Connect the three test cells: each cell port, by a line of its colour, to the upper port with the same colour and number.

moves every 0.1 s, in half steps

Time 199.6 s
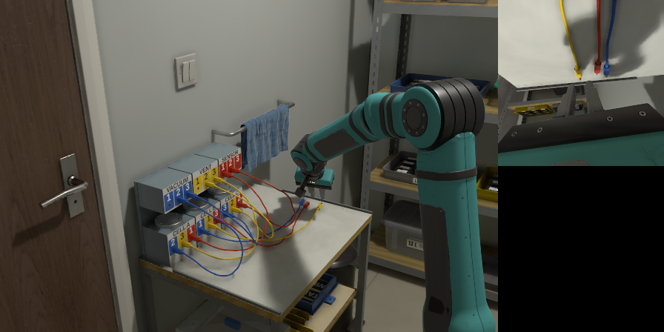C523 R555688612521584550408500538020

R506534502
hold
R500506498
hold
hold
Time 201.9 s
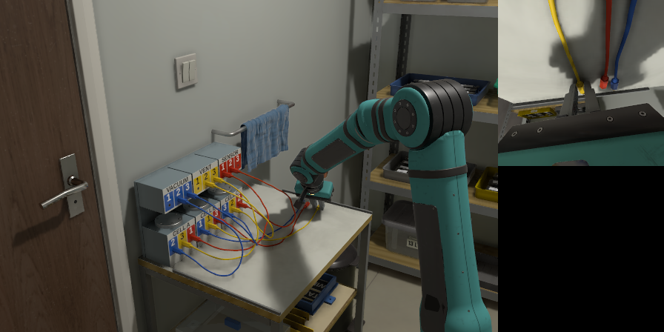C523 R556697612523584550409500541013

hold
R500488498500496500500
R500474498500492500500
R498452498500488500500
R496432498500482500500
R485414487500474500500
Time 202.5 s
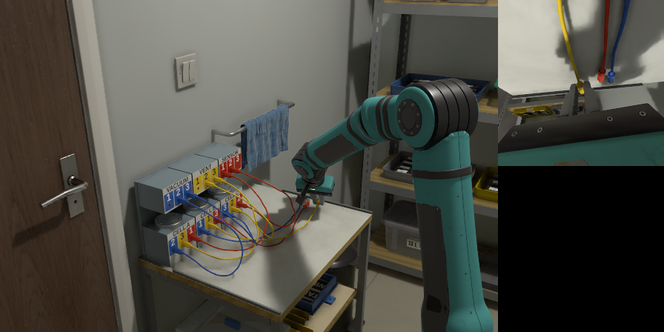C523 R555692612520584550407500537012

R466402468500464502500
R445398447502458502500
R428402428502454502500
R418410420500452500500
R412414413500450500500
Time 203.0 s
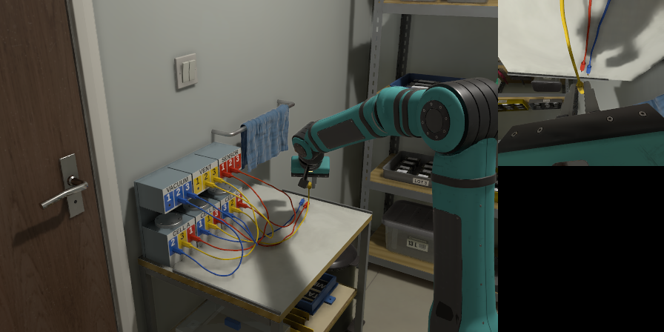C523 R545672602504584555400500508012

R410418411500450500500
R410418409500450502500
R408422409500450502500
R407430405500450502500
R403444403500450502500
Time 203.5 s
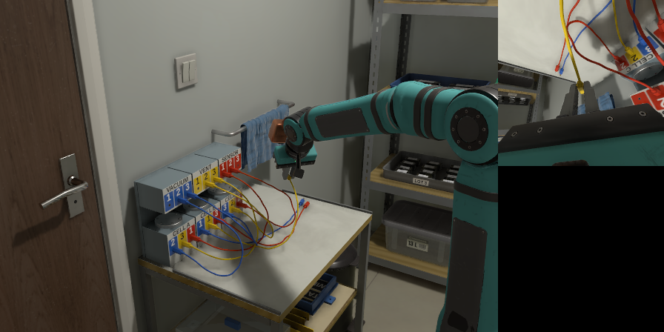C523 R526656585486584553404501473012

R399456399498448502500
R395470395498448502500
R393482392498450500500
R393492392500450500500
R393496390500450502500
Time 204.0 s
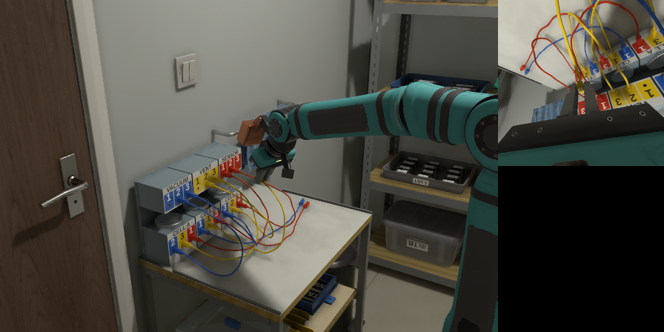C523 R505650564469584545419501441012

R393500400498450502500
R392506414498454502500
R397512447498460500500
R411516485498470500500
R433516509498480502500
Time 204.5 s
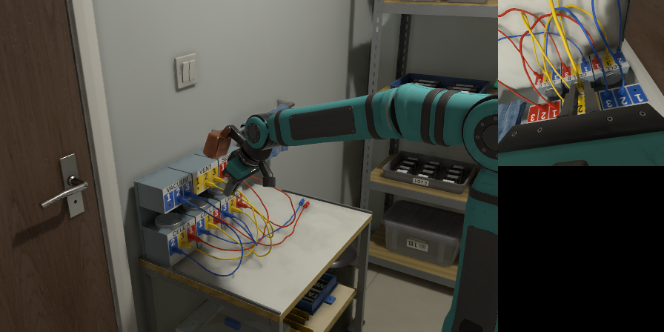C523 R484651549457584533441501420012

R457512518
R477506511500496502500
hold
hold
hold
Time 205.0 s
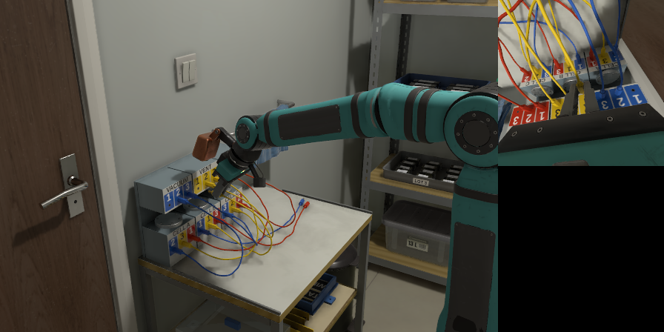C523 R478653551454584531444500417012

R500498500
hold
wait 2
R488496509
R475498517
R467498522
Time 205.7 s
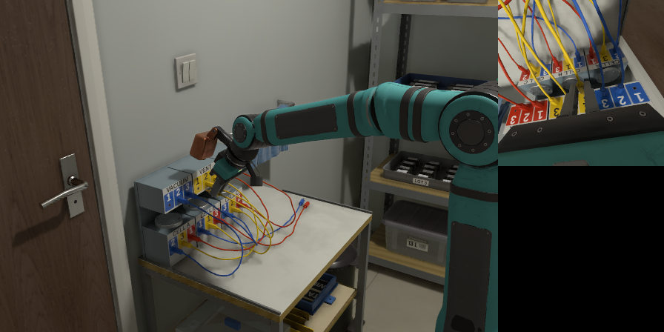C523 R477653553454584531444500417012

R467500522
R473498519
R477496515
R481498511
R483498511
